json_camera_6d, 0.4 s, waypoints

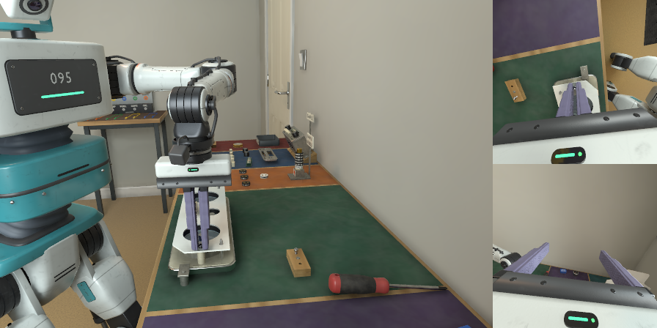R -208 -187 285, 100 2 7, 6 18 -98, 128. L -88 148 640, 3 96 29, -100 4 -4, 8. Base. Camera 395, -3 -96 -29
{"right": {"position": [-0.208, -0.187, 0.285], "rotation": [0.034, -0.983, -0.182, 0.061, 0.184, -0.981], "gripper": 0.128}, "left": {"position": [-0.088, 0.148, 0.640], "rotation": [0.053, 0.287, -0.957, -0.998, 0.040, -0.043], "gripper": 0.008}, "base": [0.000, 0.000, 0.000]}

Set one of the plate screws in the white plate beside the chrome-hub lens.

{"right": {"position": [-0.208, -0.187, 0.285], "rotation": [0.035, -0.983, -0.182, 0.061, 0.184, -0.981], "gripper": 0.128}, "left": {"position": [-0.087, 0.147, 0.642], "rotation": [0.535, 0.233, -0.812, -0.845, 0.181, -0.504], "gripper": 0.023}, "base": [0.000, 0.000, 0.000]}
